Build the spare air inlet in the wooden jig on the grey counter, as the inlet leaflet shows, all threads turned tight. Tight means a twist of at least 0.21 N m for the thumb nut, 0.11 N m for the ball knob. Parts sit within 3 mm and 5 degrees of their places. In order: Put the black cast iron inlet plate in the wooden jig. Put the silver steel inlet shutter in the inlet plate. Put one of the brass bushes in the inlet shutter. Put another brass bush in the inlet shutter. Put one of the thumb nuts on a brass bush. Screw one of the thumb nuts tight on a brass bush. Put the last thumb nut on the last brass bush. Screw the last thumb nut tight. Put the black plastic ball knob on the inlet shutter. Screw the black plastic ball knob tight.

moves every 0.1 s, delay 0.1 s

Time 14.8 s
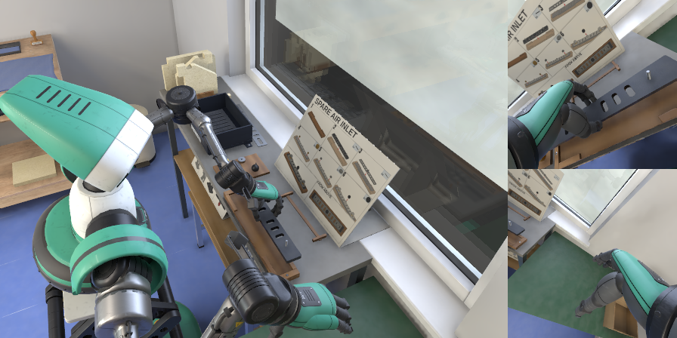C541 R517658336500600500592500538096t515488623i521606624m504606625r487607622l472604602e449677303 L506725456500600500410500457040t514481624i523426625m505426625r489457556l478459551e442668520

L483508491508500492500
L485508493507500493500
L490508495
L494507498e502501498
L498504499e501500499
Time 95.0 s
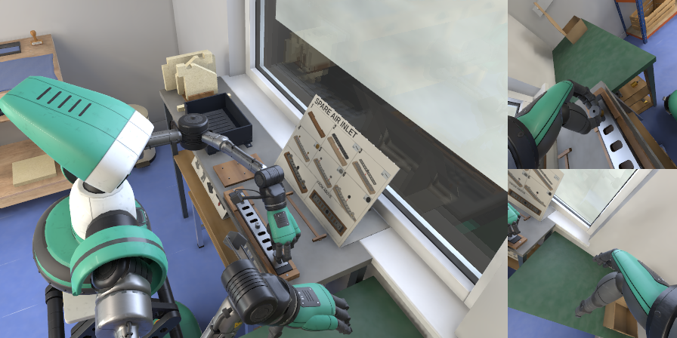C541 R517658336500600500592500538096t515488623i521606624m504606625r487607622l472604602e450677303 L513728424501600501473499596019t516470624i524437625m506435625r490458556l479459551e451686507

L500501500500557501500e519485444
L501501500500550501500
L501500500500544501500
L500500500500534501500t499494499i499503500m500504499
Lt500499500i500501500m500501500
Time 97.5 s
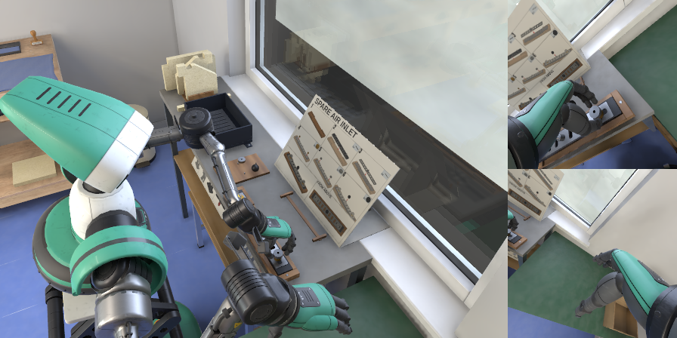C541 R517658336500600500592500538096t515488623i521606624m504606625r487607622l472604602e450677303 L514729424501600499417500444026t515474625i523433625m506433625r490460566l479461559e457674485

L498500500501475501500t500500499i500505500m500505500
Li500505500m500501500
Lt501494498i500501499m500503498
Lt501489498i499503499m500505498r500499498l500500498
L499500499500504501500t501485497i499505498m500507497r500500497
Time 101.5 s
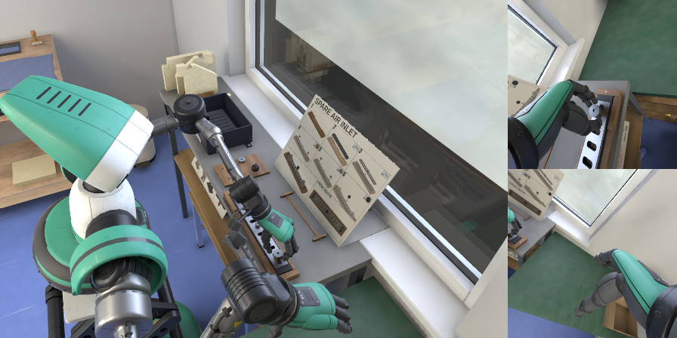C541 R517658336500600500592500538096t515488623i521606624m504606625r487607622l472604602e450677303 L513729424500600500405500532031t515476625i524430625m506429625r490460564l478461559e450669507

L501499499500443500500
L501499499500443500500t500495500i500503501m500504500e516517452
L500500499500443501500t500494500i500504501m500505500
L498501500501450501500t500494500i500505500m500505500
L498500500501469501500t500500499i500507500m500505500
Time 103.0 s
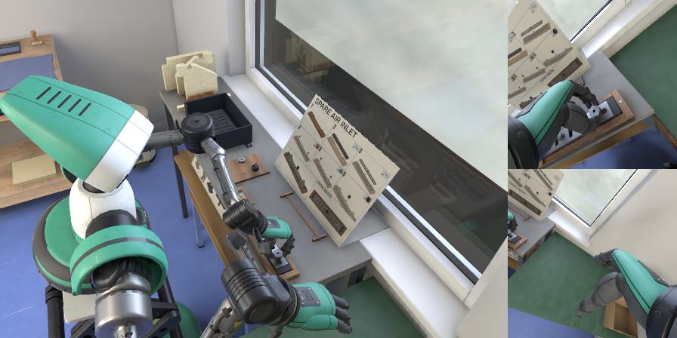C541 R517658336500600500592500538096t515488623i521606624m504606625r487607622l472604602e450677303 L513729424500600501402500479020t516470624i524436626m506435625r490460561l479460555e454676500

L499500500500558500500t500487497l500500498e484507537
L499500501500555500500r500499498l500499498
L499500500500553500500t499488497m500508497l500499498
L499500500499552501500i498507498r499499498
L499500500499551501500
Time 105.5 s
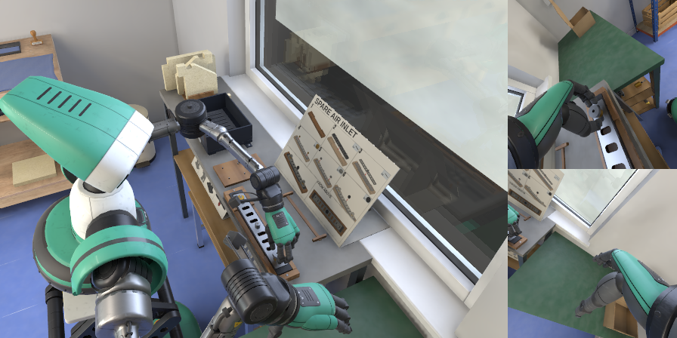C541 R517658336500600500592500538096t515488623i521606624m504606625r487607622l472604602e450677303 L513729424500600501441499581032t515477624i524430625m506429625r490461563l479461558e449669510

L500499500499452499500e503499494
L500499499499448499500r500499501
L501499499500446499500r500499501
L501500499500445500500r500499501e514491464
L501500499500445500500r500500501e515500459
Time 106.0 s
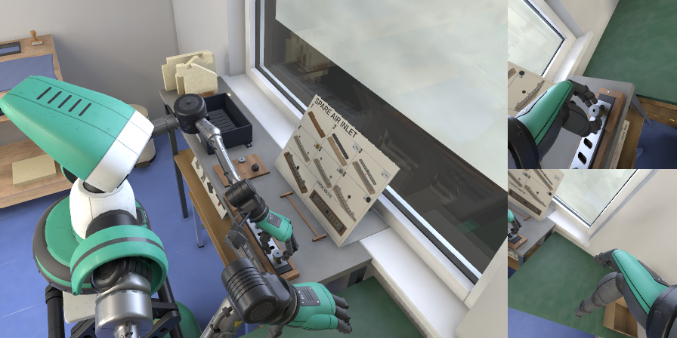C541 R517658336500600500592500538096t515488623i521606624m504606625r487607622l472604602e450677303 L513729424500600499400500509032t515476624i524430625m506429625r490460565l478461560e452666501

L500499500500445500500e516520457
L499499500500445500500
L499501500500444501500t500497500i500503500m500503500
L500500500501444501500t500496500i500504500m500504500
L499500499501451501500m500504500
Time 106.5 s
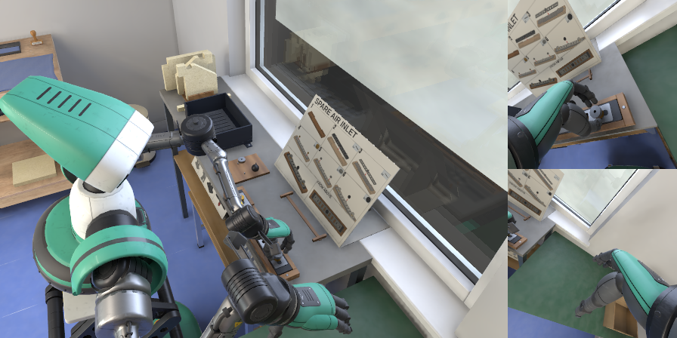C541 R517658336500600500592500538096t515488623i521606624m504606625r487607622l472604602e450677303 L513729424501600499434500425029t515475624i524432625m506431625r490460566l478461560e458675479

L498500499501470501500t500496500i500504500m500504500
Lt500502500i500504500m500504500
Li500499500m500502500
Lt501496499i500500499l501500499
Lt501490498i499503499m500502499r500499498l501500497
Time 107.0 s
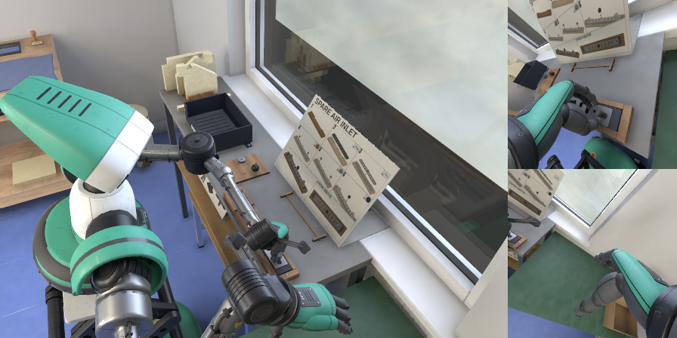C541 R517658336500600500592500538096t515488623i521606624m504606625r487607622l472604602e450677303 L513729424501600500465500406025t515475624i524435625m506436625r490460566l478461560e458677471

L499500500500505500500t501486497i499506499m500504498r500500497
L500500500500522500500m500505498
L500500501500542500500i499507499r500500497l500500497
L500500501500555500500r500500497
L499500501500559500500r500500497e492501555
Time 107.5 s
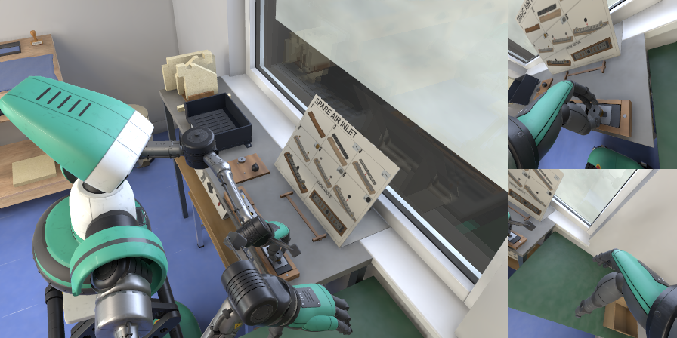C541 R517658336500600500592500538096t515488623i521606624m504606625r487607622l472604602e450677303 L513729424500600500433500426020t515470624i523435625m506436625r490460562l479461556e458675484

L500500500501560500500r500500497l501499498
L500500500501560500500
L499500500500560501500r500499497l500499498
L499500500500559501500e483507538
L499500500500556500500
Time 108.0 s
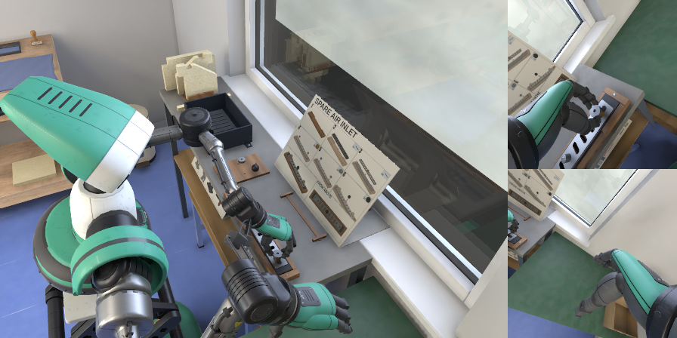C541 R517658336500600500592500538096t515488623i521606624m504606625r487607622l472604602e450677303 L513729424500600501400500509020t515470624i523435626m506436625r491460558l479460553e452677504

L499500500499553500500r499499499l500499499
L499500500499551501500
L500500500500550501500
L500501500500551501500i499507498r500499499
L499501500500554501500e512515472
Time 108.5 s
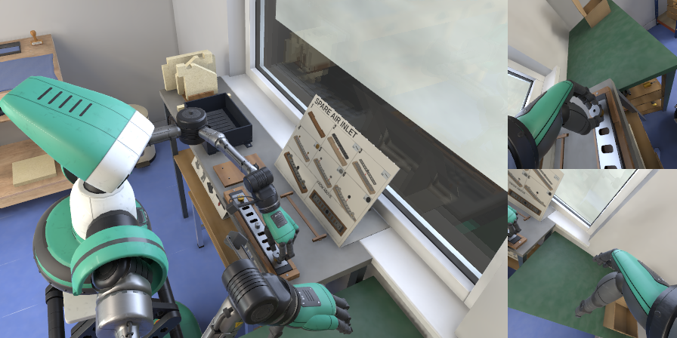C541 R517658336500600500592500538096t515488623i521606624m504606625r487607622l472604602e450677303 L513729424501600501454500589020t515470624i523435626m506436625r490459557l478459551e450685509

L499501500500557501500
L499501500500559501500e519494448
L498501500500553501500t501494499i500505499m500503499e518483445
L499500500501533500500t501498500i500501500m500501500
L499500501501509500500t501500500i500499500m500499500
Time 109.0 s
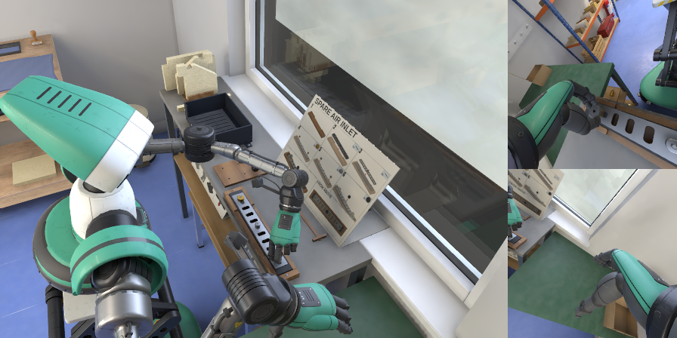C541 R517659335500600500592500538096t515488623i521606624m504606625r487607622l472604602e450677303 L513729424500600499543501590020t514471624i523436625m506436625r490458556l478458551e457683487

L499500501501490500500t500500499i500497500m500498500
L499500502500477500500t500501499i500497500m500497500
L500500501500464499500t501502500i500497500m500497500e489497543
L500500501500454499500t501502500i500497500m500497500
L499499500500449499500i500497500m500497500r500500501
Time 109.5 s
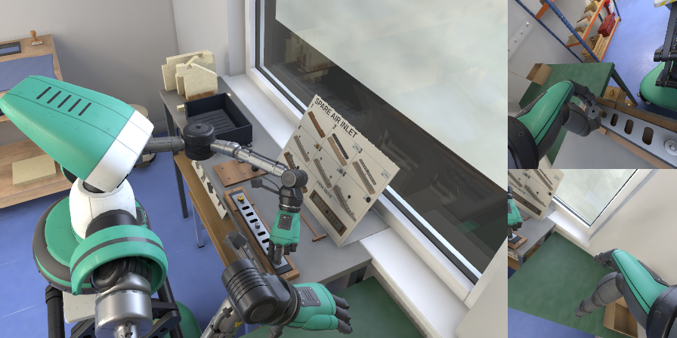C541 R517658336500600500592500538096t515488623i521606624m504606625r487607622l472604602e450677303 L513729424500600500521500598026t514473624i523432625m506433625r490458556l478458551e455683496

L499498500499448499500i500498500r500502503l500501504e484474534
L499498500499451499500t500501500
L499499500499454499500r500501505l500501502
L499500499499456500500t501501501r500500504l501502503e496473501
L499500499499456500500r500501503l501501504e500493498
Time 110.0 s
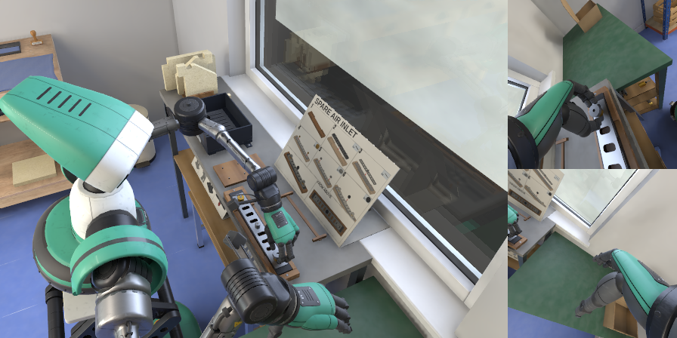C541 R517658336500600500592500538096t515488623i521606624m504606625r487607622l472604602e450677303 L513729424500600501441499581031t514475624i523429625m506430625r490460560l478460555e449670510

L500499499499455499500r500500502
L500499499499452499500r500500502l500500502
L500499499500449499500t500494500i500505500m500504500r500499503l500500502
L500499499500448500500l500500501
L501498499500459499500t500494500i500505500m500504500
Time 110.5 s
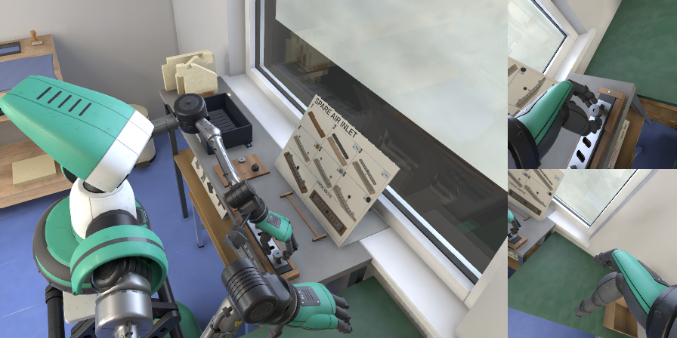C541 R517658336500600500592500538096t515488623i521606624m504606625r487607622l472604602e450677303 L512729424500600500400500505027t515473625i523432626m506432625r490460565l479461559e453666501

L500499499500478500500t500495500i500500499m500505500
Lt500499499i500501499m500501500
Lt502494498i500503499m500502499r500500499l500500499
L499500501501499500500t502490497i500506499m500503498r500500497l501500497
Lt501492498i500504500
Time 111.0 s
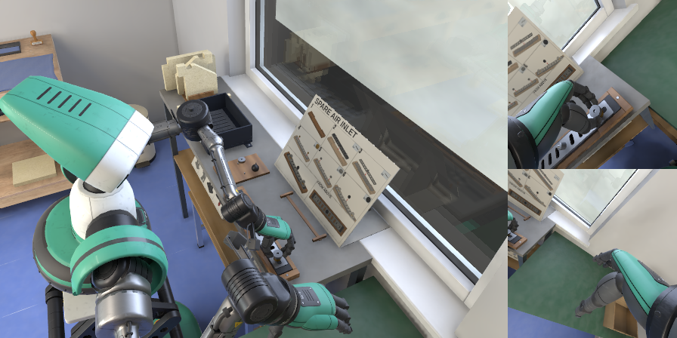C541 R517658336500600500592500538096t515488623i521606624m504606625r487607622l472604602e450677303 L513729424500600499403500477022t515471624i524433625m506434625r490459566l478461559e454666496

L500500500t501492498i499505499r500500497
L500500500500501500500t501489497i499506499m500504499r500500497l500500498
Lt502481494i498510497m499507497l500500498
L500500500500503500500t503474490i498514496m499511496r500500497l500500498
L500500500500505500500t503474490r500500497l501499498
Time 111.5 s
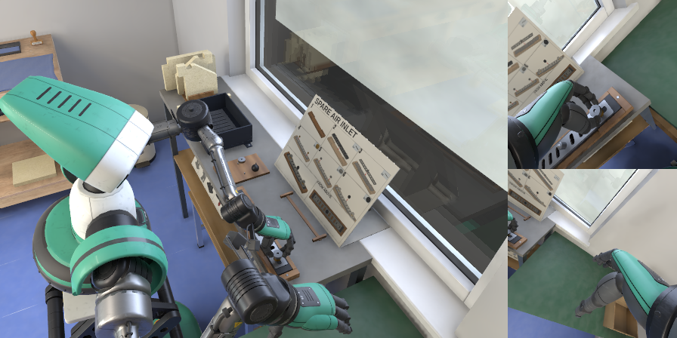C541 R517658336500600500592500538096t515488623i521606624m504606625r487607622l472604602e450677303 L513729424501600500403501477020t515469624i524434625m506436624r490460561l479461555e454666496

L500499500500508500500i498515495l501499498
L500499500500514500500r500499498l500499498e496497510
L500500500500519500500t503474490l500499498
L500500500500522500500r499499498
L500500500500523501500
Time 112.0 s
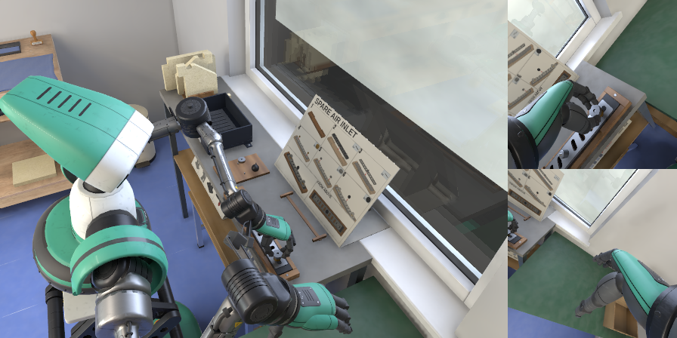C541 R517658336500600500592500538096t515488623i521606624m504606625r487607622l472604602e450677303 L513729424501600500400501495018t515469624i524435625m505437624r491459558l479459552e453666500

L500500500500523501500t503472489i497516495m500510496r499499499l500499499
L500500500500523500500
L500500500500523500500t503471488m500511496r500498499
L500500500500523500500t503470487i497517494m501511495e495503511
L500500500500523500500
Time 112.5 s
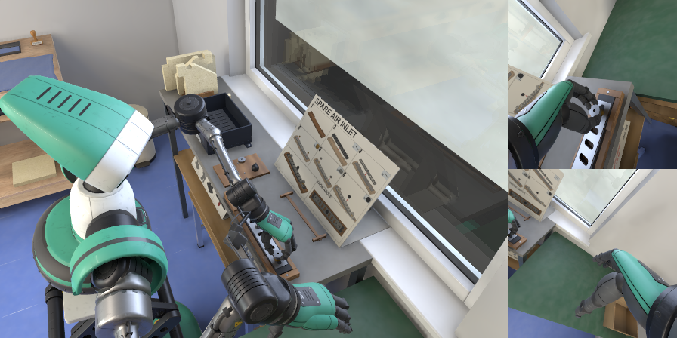C541 R517658336500600500592500538096t515488623i521606624m504606625r487607622l472604602e450677303 L513729424500600500406500534018t516469624i524435625m505437624r490458556l478458551e450668508

L500500500500523500500t501469487i498518494
L500500500500523500500t501466484i498520492m500513494
L500500499500523500500t501464483i497521492
L499500499500523500500
L499500499500523500500
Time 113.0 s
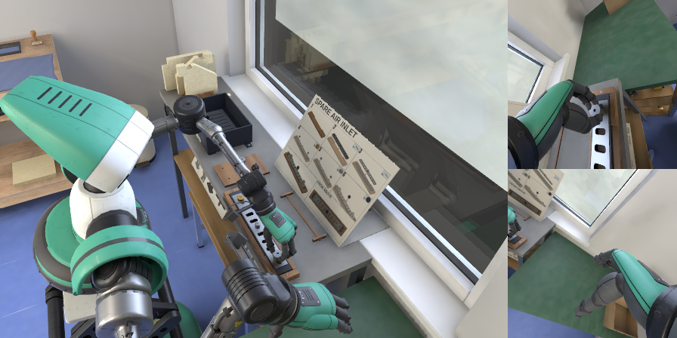C541 R517658336500600500592500538096t515488623i521606624m504606625r487607622l472604602e450677303 L513729424501600500426500567017t518468624i524435625m506437624r490457556l478458551e448672511

L499500499500523500500
L499500499500523500500
L499500499501518500500t498465483
L498500499501513500500
L498500499500509500500t495465483i498522492e502502496
